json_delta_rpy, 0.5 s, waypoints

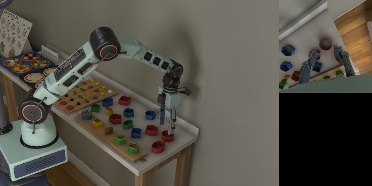R 559 -144 73, -1 1 -100, -10 -99 -1, 68. Base. Camera -331 -1152 968, 52 71 -48, 82 -57 5

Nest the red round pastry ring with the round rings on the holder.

{"arm": {"position": {"x": 11.7, "y": -4.5, "z": -7.9}, "rotation": {"roll": -0.5, "pitch": -0.7, "yaw": -3.6}}, "base": {"forward": 0.0, "left": 0.2, "turn_left": 0.0}}
